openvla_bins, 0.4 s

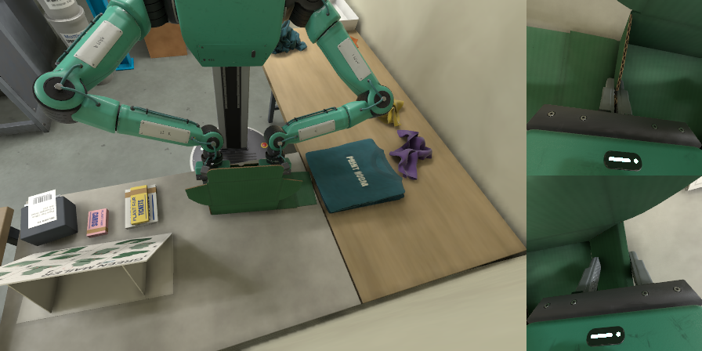R -168 65 888, -2 86 50, -99 5 -13, 46. L 41 52 960, -1 86 51, -99 7 -13, 2. Base. Camera 863, 8 -51 -85

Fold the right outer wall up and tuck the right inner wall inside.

121 135 138 127 128 129 75 128 128 128 128 128 128 1 128 128 128
